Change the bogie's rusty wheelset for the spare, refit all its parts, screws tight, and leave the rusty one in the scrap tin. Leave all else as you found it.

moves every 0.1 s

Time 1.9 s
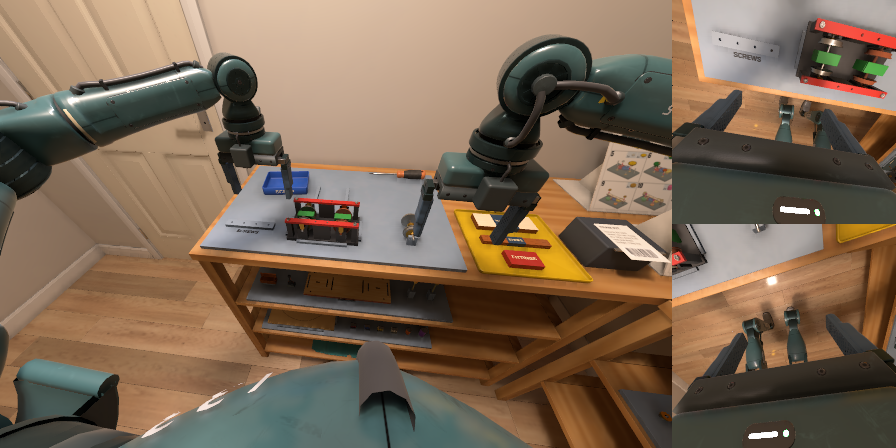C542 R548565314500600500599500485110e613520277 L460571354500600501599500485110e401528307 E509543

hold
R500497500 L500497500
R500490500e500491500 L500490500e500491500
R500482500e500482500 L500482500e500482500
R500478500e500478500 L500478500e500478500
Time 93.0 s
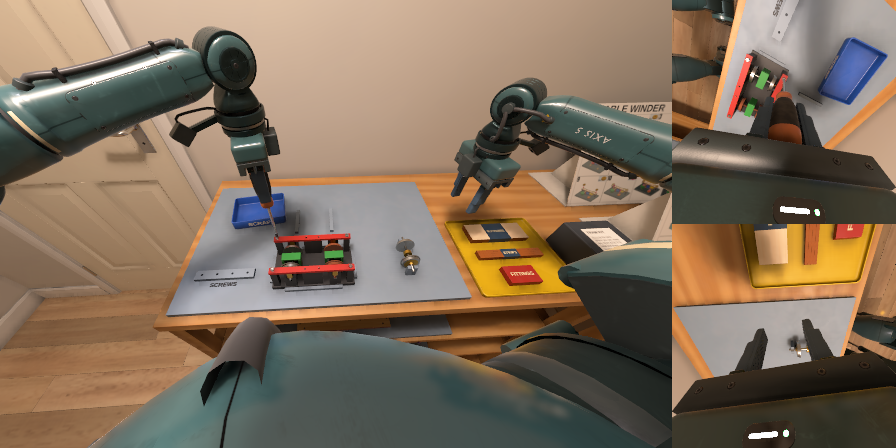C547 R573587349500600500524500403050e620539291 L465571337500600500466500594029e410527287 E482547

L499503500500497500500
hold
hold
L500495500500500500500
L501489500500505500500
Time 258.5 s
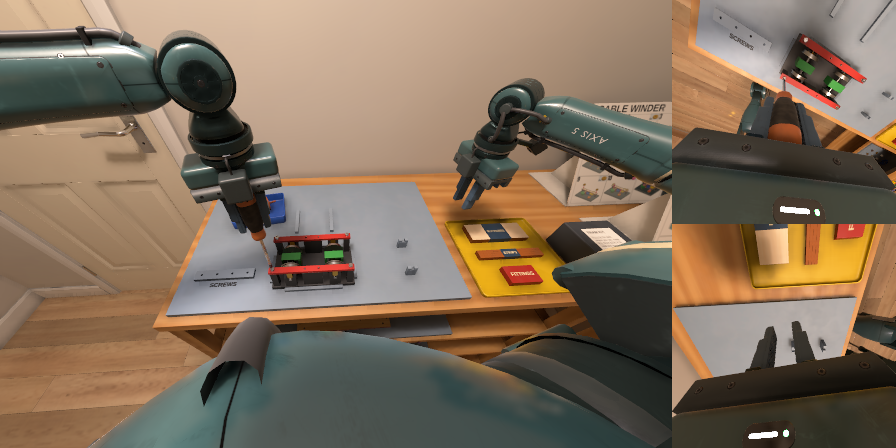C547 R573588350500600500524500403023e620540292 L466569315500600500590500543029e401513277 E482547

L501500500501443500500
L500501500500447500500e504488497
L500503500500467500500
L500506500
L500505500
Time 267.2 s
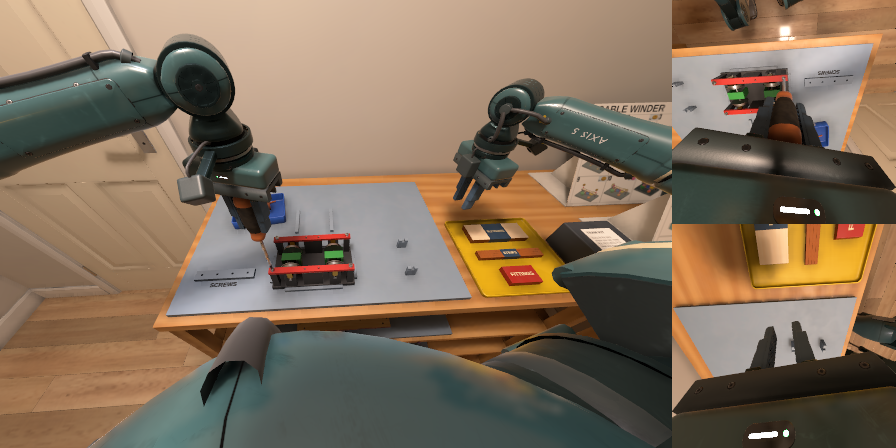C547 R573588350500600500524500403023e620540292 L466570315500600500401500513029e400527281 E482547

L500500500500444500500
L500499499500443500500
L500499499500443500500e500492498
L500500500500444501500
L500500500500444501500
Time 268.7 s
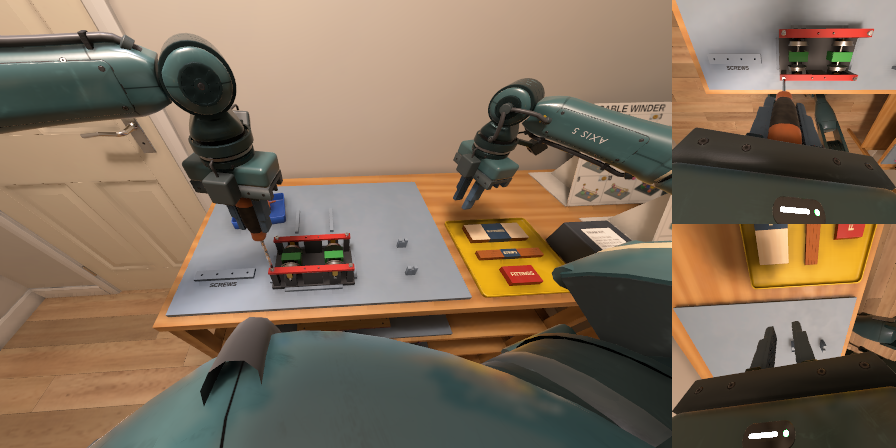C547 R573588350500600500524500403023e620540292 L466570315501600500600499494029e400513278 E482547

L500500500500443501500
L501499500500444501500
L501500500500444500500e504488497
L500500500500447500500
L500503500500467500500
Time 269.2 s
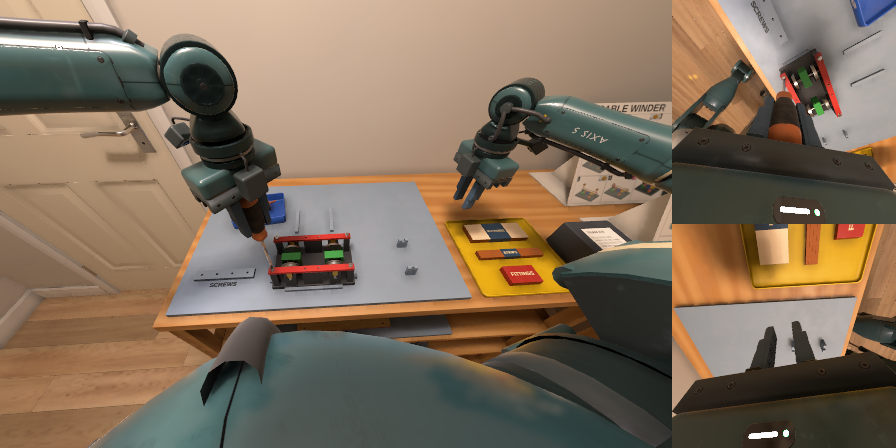C547 R573588350500600500524500403023e620540292 L467570315500600500555500584029e402506276 E482547

L500506500
L500506500500498500500
hold
L500503500
hold
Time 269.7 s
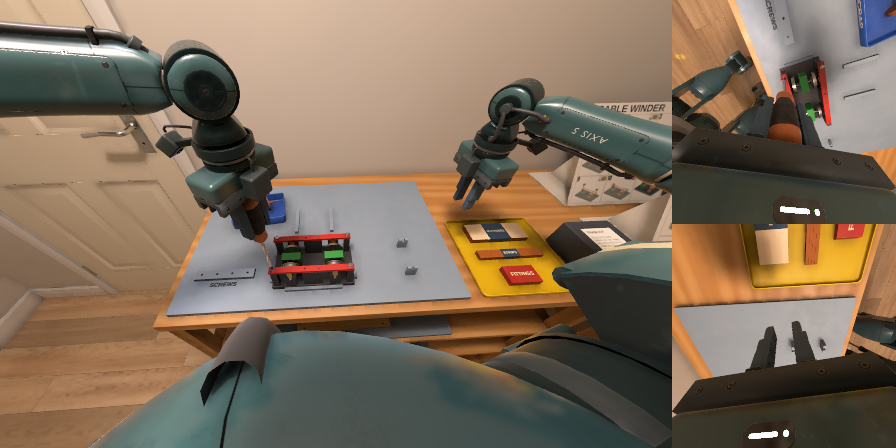C547 R573588350500600500524500403023e620540292 L466571315500600500546500589029e403506276 E482547

L500503500500505500500
L500503500500525500500
L500503500500545499500e497510503
L499503500500555499500
L500503500500558499500
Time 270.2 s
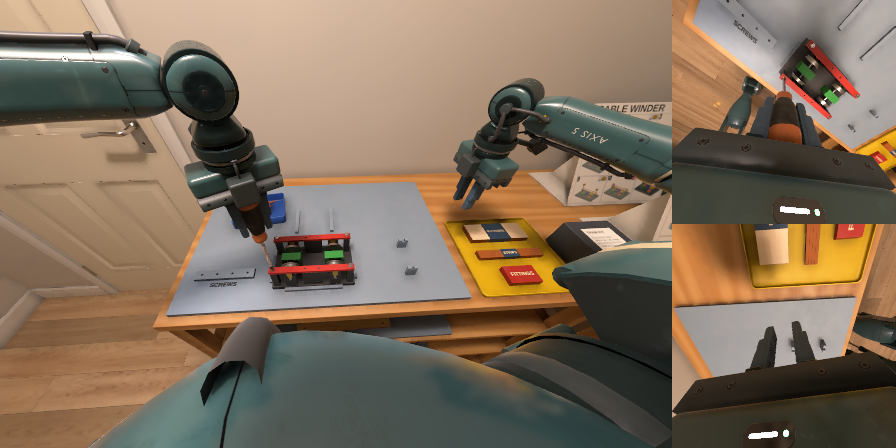C547 R573588350500600500524500403023e620540292 L466571315500600500591500542029e402509277 E482547

L500503500500558499500e497512503
L500503500500557499500
L500503500500558499500
L500503500500558499500e498512503
L500503500499558499500
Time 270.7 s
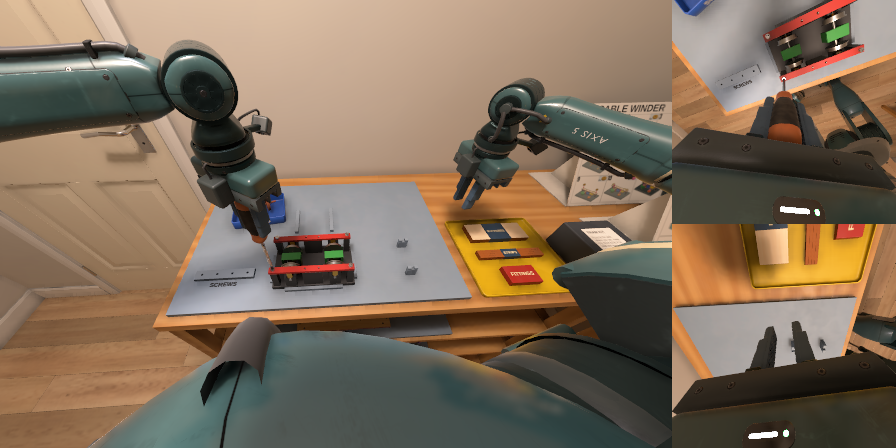C547 R573588350500600500524500403023e620540292 L466571315500600500580500440029e400515278 E482547

L500503500499558500500
L500503500500558500500e498510502
L499503500500558499500
L499503500499557499500
L500503500499558500500e500508502
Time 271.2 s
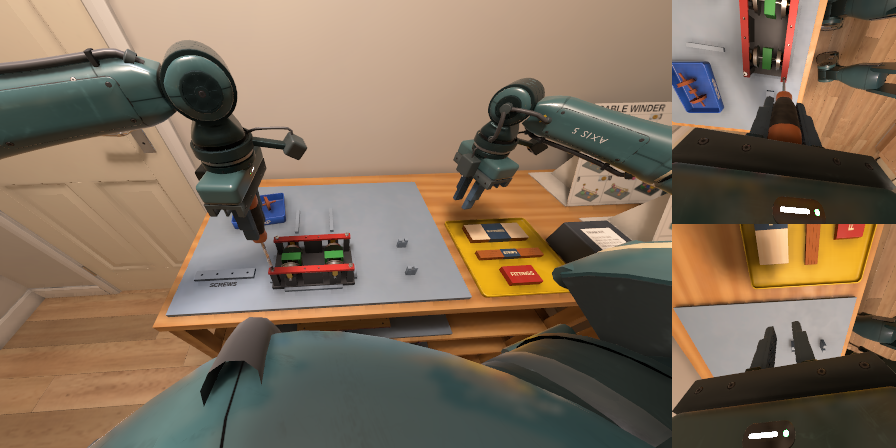C547 R573588350500600500524500403023e620540292 L466571315500600500486500401029e400521279 E482547

L500503500499558500500
L499503500499558500500
L499503500499558499500e498509501
L499503500500557500500
L500503500500557500500
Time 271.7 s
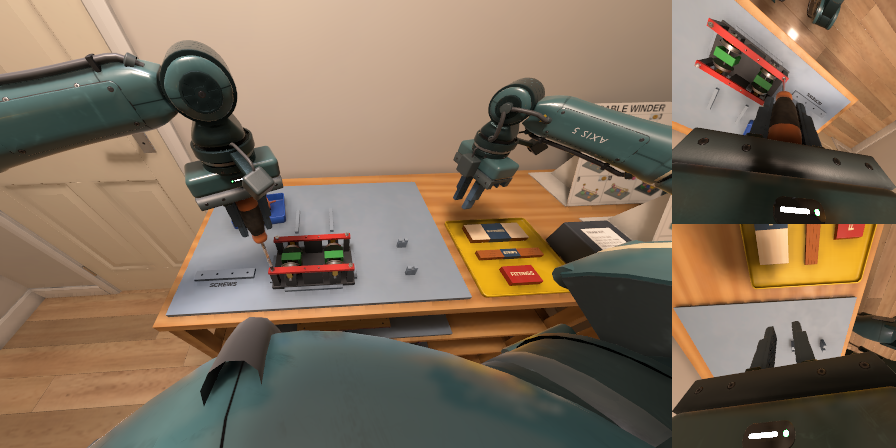C547 R573588350500600500524500403023e620540292 L466571315500600501407500464029e399524280 E482547

L500503500499558500500e501507502
L499503501499558500500
L499502500500554500500
L499498500500534500500
L499495500500509500500
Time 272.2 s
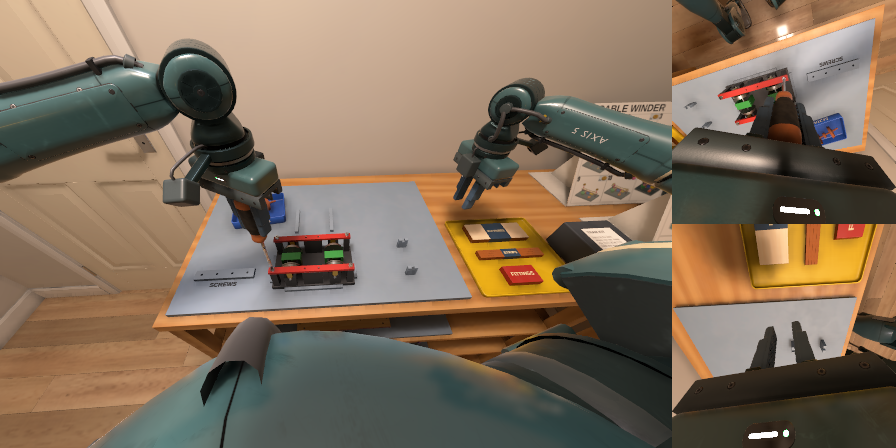C547 R573588350500600500524500403023e620540292 L466571315500600500410500544029e400527281 E482547

L499495500500479500500e501492499
L500497500500455500500e501491499
L500499500500445501500
L500500500500444500500
L500500500500444500500e500492498
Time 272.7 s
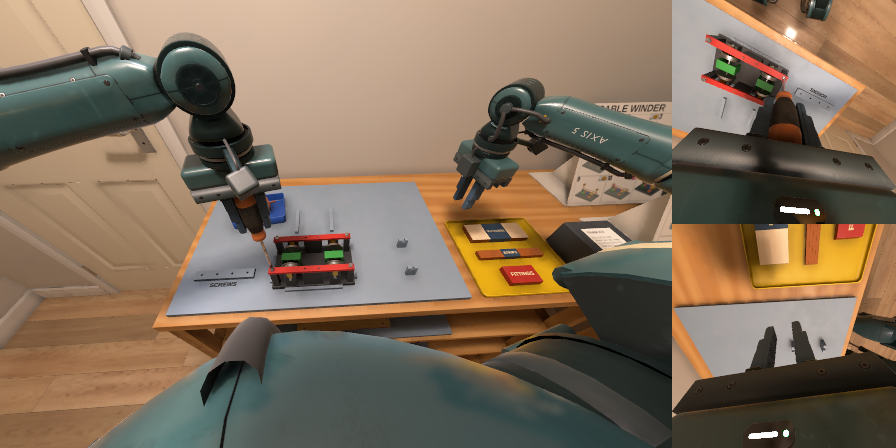C547 R573588350500600500524500403023e620540292 L466570315500600500408500461029e400524280 E482547

L500500500500443500500
L500500500500443501500
L500500499500443501500e500491498
L500499500500443500500
L500499500500444500500e500490497
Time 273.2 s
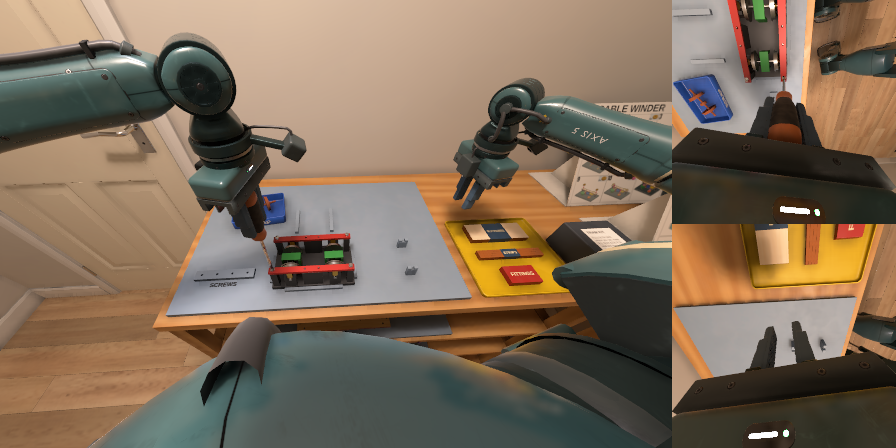C547 R573588350500600500524500403023e620540292 L466570315500600500491500400029e400520279 E482547

L500500500500444500500
L501500500500443500500
L500500500500443500500e502490498
L500500500500444501500
L501500499500443500500
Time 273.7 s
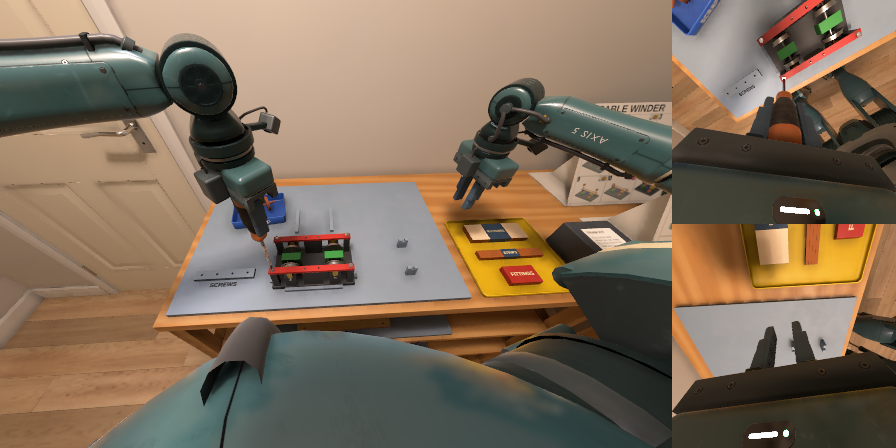C547 R573588350500600500524500403023e620540292 L466570315500600500583500444029e400515278 E482547

L501500500500443500500e502489497
L500500500500444500500
L500499500500443500500
L500500500500443500500e503488496
L500500500500443501500
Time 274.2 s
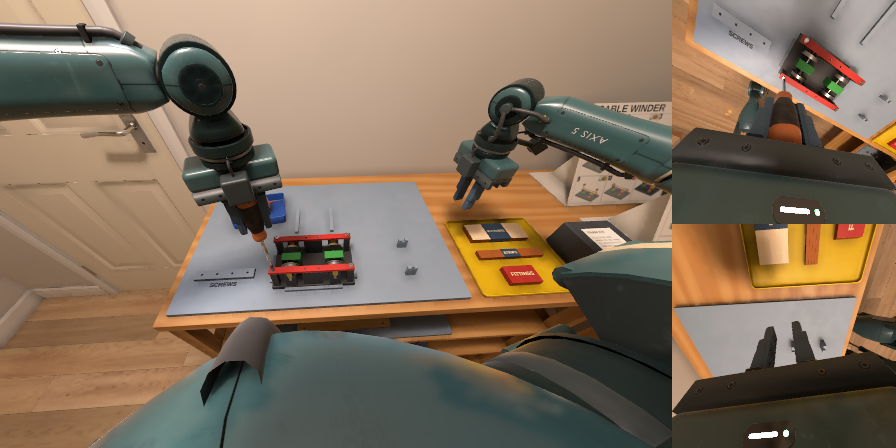C547 R573588350500600500524500403023e620540292 L466570315500600500589500546029e402509276 E482547

L500499500500443501500
L500500501500447500500e504488496
L500504500500468500500
L500506500500489500500
L500505500
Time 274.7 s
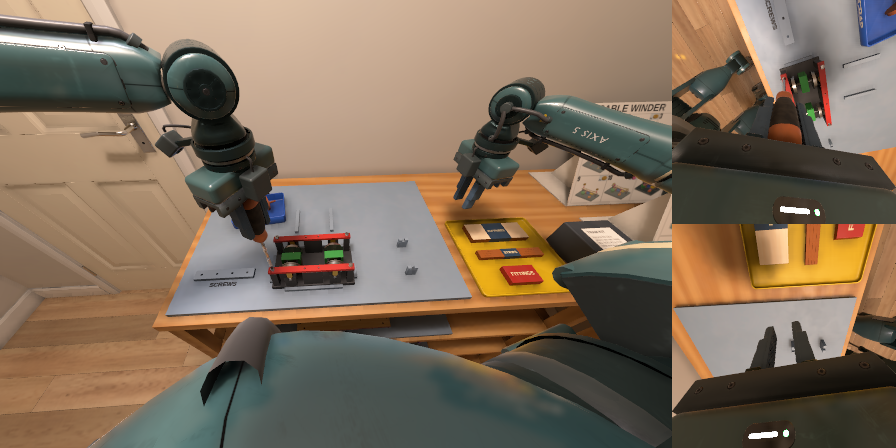C547 R573587350500600500524500403023e620540292 L466571315500600500546500589029e403504275 E482547

hold
hold
L500503500500524500500
L500503500500547499500
L500503500500556499500e495513504
L500503500500558499500
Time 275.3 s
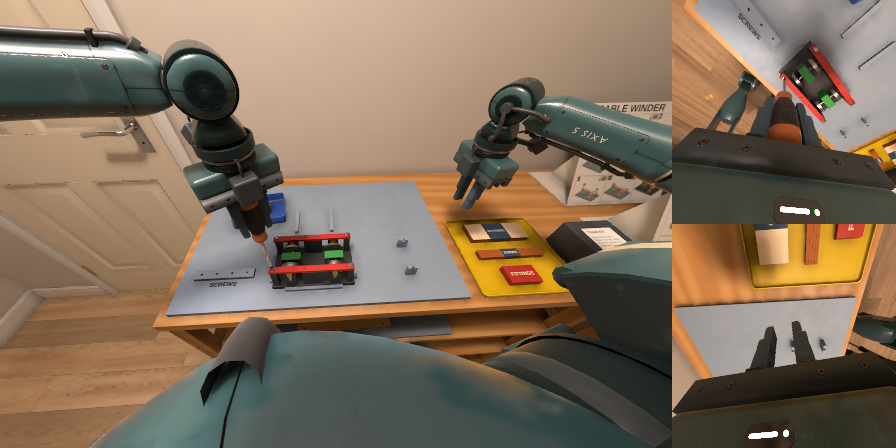C547 R573588350500600500524500403023e620540292 L467571315500600500585500552029e402508276 E482547

L500503500500558499500
L500503500500557499500e497512503
L500503500500557499500
L500503500500558499500
L500503500500558499500e499511503
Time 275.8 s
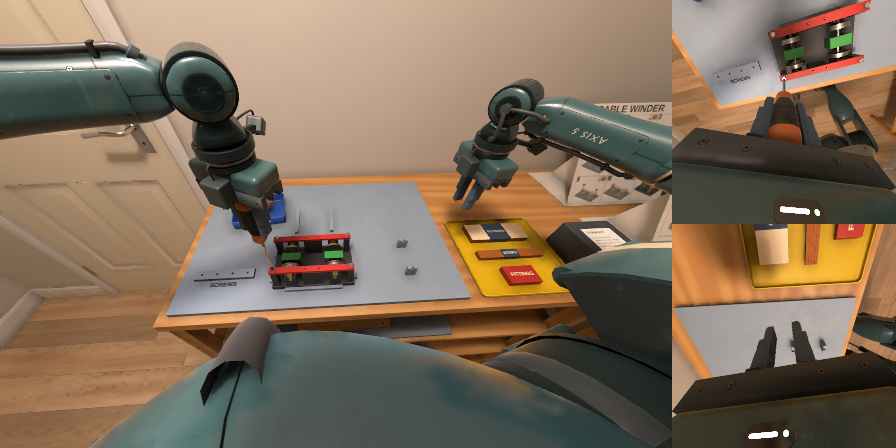C547 R573588350500600500524500403023e620540292 L466571315500600500587500450029e400515278 E482547

L500503500500558499500
L500503500500558500500
L500503500499557500500e499511503
L500503500499557499500
L500503500499558499500e499509502
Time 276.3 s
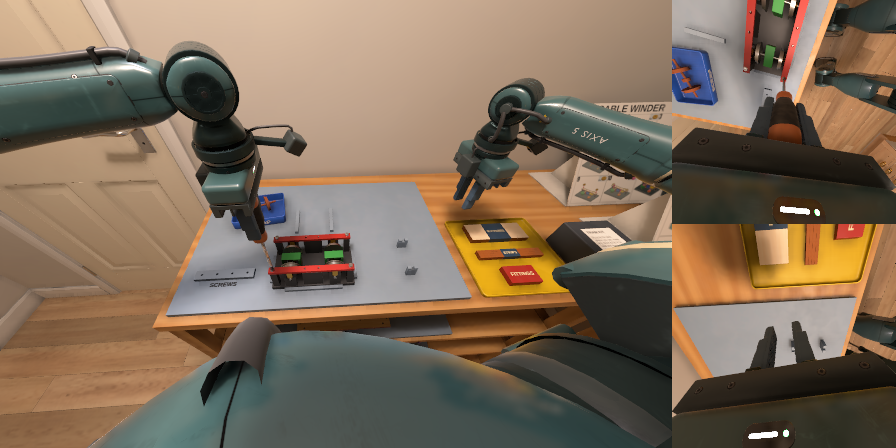C547 R573588350500600500524500403023e620540292 L466571315500600500499500400029e400519279 E482547

L500503500500558499500
L500503500500558500500
L500503500499557500500e500508502
L500503500499557500500
L499503500499558499500
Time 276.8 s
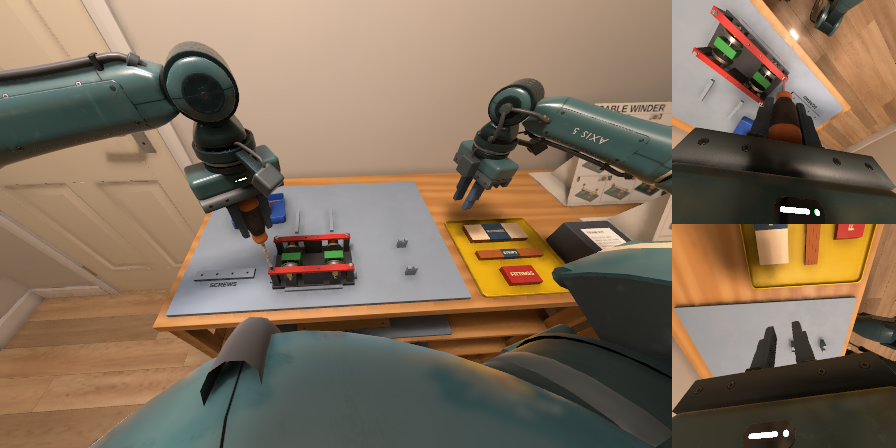C547 R573588350500600500524500403023e620540292 L466571315500600500412500453029e400523280 E482547

L499503500499558499500e499508501
L500503500500558500500
L500503500500554500500
L500499500500534500500
L499495500500509500500
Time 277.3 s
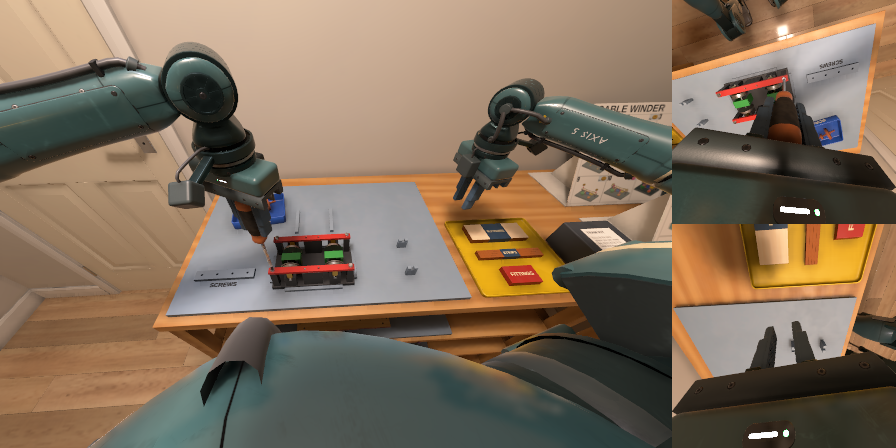C547 R573588350500600500524500403023e620540292 L466571315500600500409500542029e400527281 E482547

L499495500500479500500e501492499
L500498500500455500500e500491498
L500499500500445500500
L500500500500444500500
L500500500500444501500e501491499
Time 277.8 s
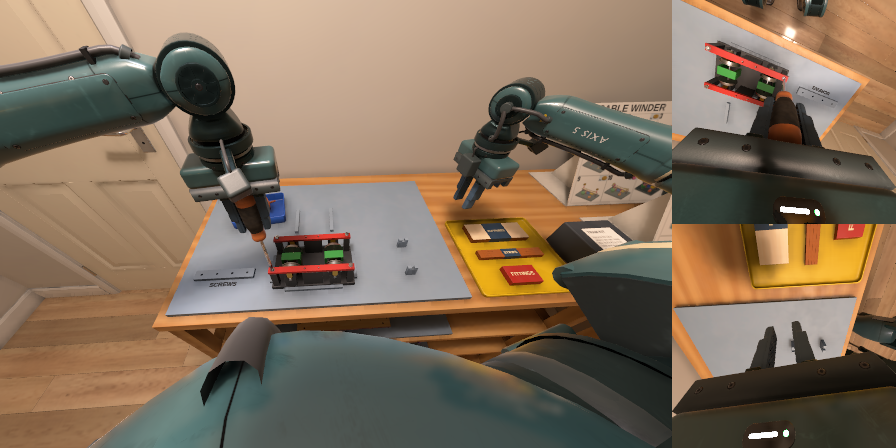C547 R573587350500600500524500403023e620540292 L466570315500600500405500469029e400523280 E482547

L500500500500443501500
L500499500500443500500
L500500499500443500500e499492497
L500500499500443500500
L500500500500443500500
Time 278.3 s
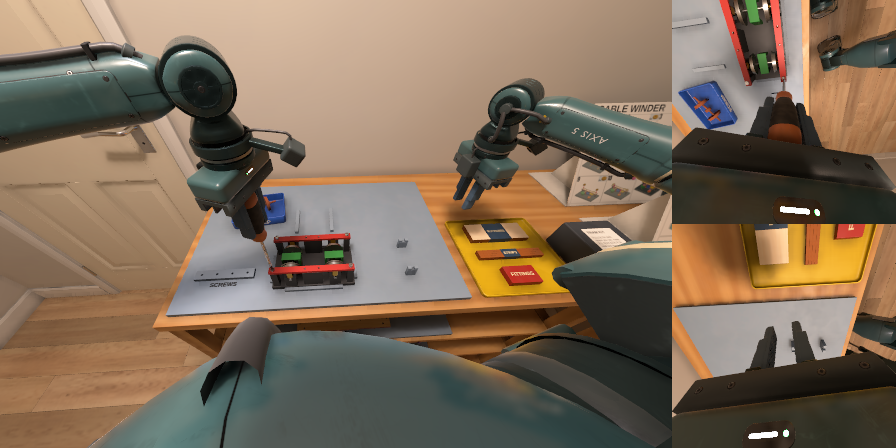C547 R573588350500600500524500403023e620540292 L466570315500600500482500402029e400519279 E482547

L500500500500444500500e502490498
L500500500500444500500
L501499500500443500500
L501500500500443500500e502489497
L500500500500443501500
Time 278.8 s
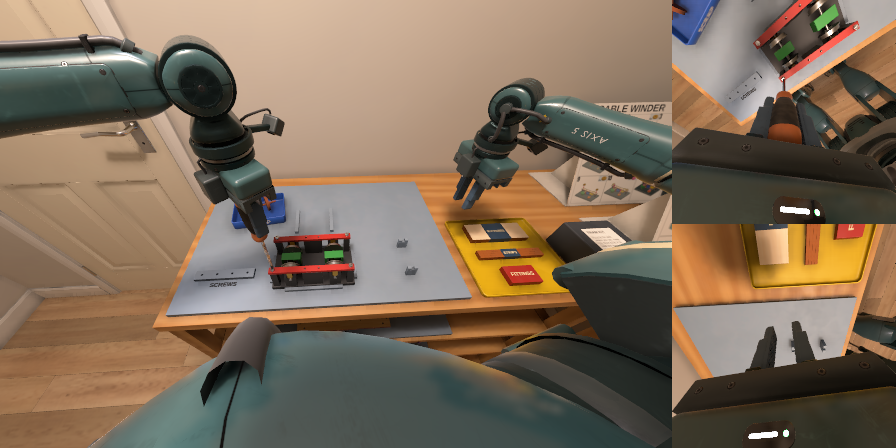C547 R573588350500600500524500403023e620540292 L466570315500600500578500437029e401514278 E482547

L500499500500444500500
L500499500500443500500e503488497
L500500500500443500500
L501500500500444500500
L500500500500444500500e504487496
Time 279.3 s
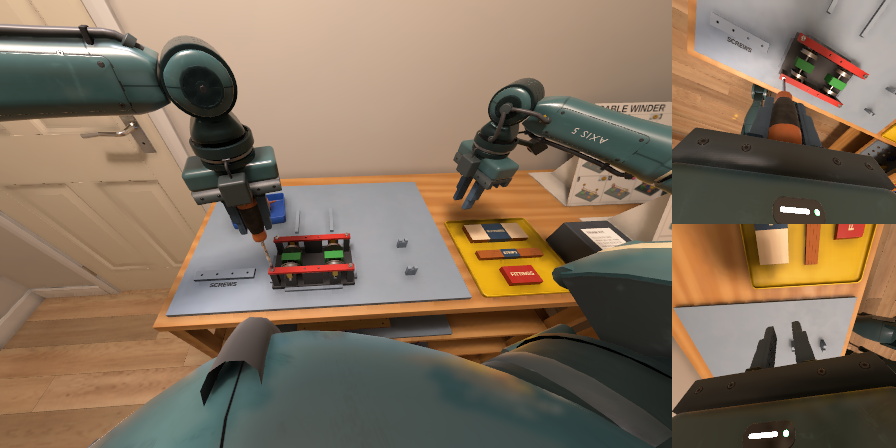C547 R573588350500600500524500403023e620540292 L466570315500600500593500538029e402508276 E482547

L500500500500443500500
L500500500500447500500
L500503500500467500500
L500506500500488500500
L500505500
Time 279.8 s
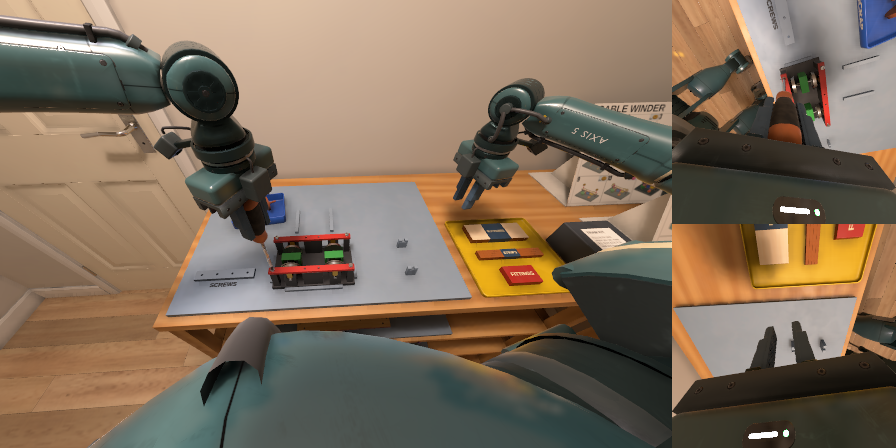C547 R573588350500600500524500403023e620540292 L466572315500600500544500590029e403504275 E482547

hold
hold
L500503500500524500500e500504502
L500503500500548500500
L500503500500557499500
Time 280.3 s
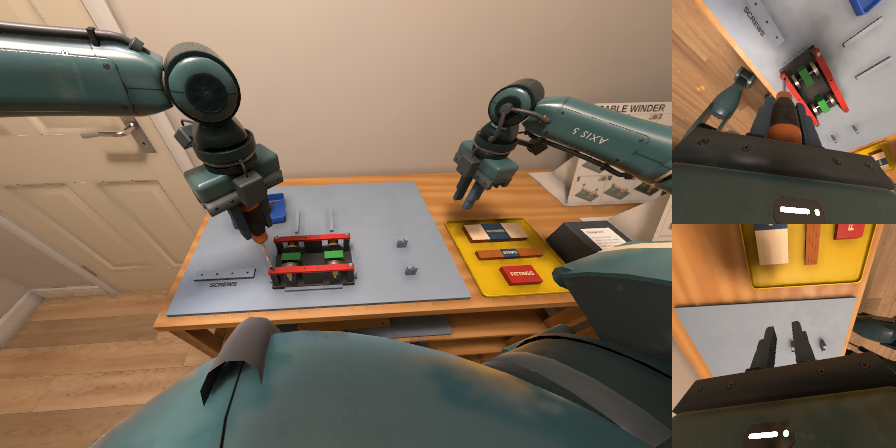C547 R573588350500600500524500403023e620540292 L466571315500600500578500562029e403505276 E482547

L500503501500558499500e495514504
L500503501500558499500
L500503500500558499500
L500503500500558499500e497512503
L500503500500558499500
